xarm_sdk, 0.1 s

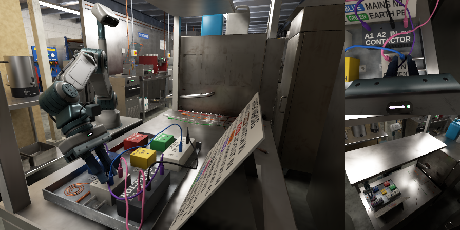R 556 -535 84, 59 0 -81, 1 -100 1, 21. Base. Camera 866 -839 356, -39 88 -28, 91 41 1
arm.set_servo_cartesian([556.3, -535.3, 84.3, 179.6, -36.3, 1.0])
arm.set_gripper_position(160)
base.move(0.0, 0.0, 0.0)

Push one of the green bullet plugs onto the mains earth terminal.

arm.set_servo_cartesian([541.4, -533.1, 109.4, 178.9, -36.5, 2.2])
